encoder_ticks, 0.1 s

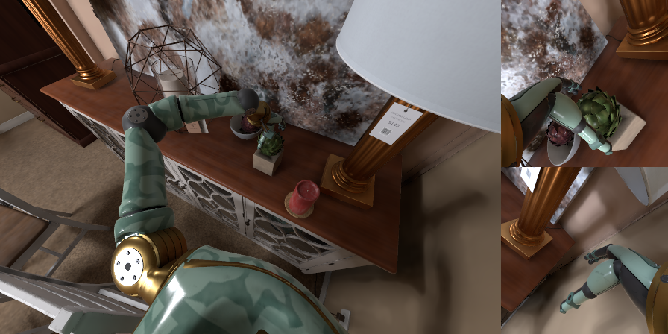R joints 152 -10 -62 86 -118 71 115, 408 -330 1212, 0 0 -100, 100 0 0, 81, tips 13 -10 103, 18 89 104, 3 90 105. L joints 119 44 64 91 -90 -53 34, 502 168 1067, 0 0 -100, -97 26 0, 81, tips 13 19 99, 18 -97 100, 3 -97 101. Torso joints 740. Camera 120 36 1470, 50 28 -82, 49 -87 0
3781,1935,1341,3030,707,2852,3351,81,13,-10,103,18,89,104,3,90,105,3397,2546,2781,3080,1028,1450,2433,81,13,19,99,18,-97,100,3,-97,101,740

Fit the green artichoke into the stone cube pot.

3781,1935,1341,3030,707,2852,3351,81,13,-10,103,18,89,104,3,90,105,3402,2547,2782,3079,1032,1446,2430,81,13,19,98,18,-97,100,4,-97,100,740
